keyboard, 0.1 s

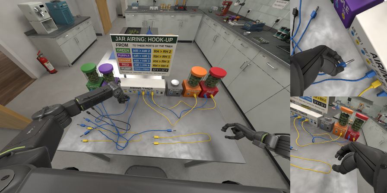R 419 509 175, -37 93 6, 16 0 99, 21, tips 12 23 104, 20 56 105, 5 56 105, -9 34 55, -18 32 50. L -136 592 476, 68 66 31, 71 -71 -6, 8, tips 12 -28 104, 20 -49 105, 3 -49 105, -9 -36 47, -18 -36 43. Base. Head 4 50. Camera 651, 0 77 64, 100 0 0

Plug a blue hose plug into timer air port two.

R> x1 L> f1 w1 x8
